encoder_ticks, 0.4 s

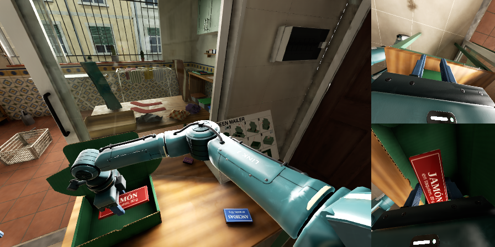R joints 85 -5 -99 73 83 -87 -8, 445 75 116, 6 -14 -99, 100 -4 6, 57. L joints 73 72 -76 106 -95 89 -54, 419 365 161, -1 -1 -100, 100 4 -1, 36. Torso joints 410. Base. Camera 113 -33 584, 81 -33 -50, -37 -93 0
3014,1989,916,2874,2994,1056,1952,57,2879,2863,1179,3257,965,3066,1436,36,410,0,0,2048

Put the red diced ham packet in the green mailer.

2890,1965,885,2725,2936,1176,1808,54,2878,2864,1179,3257,966,3065,1435,36,410,0,0,2048
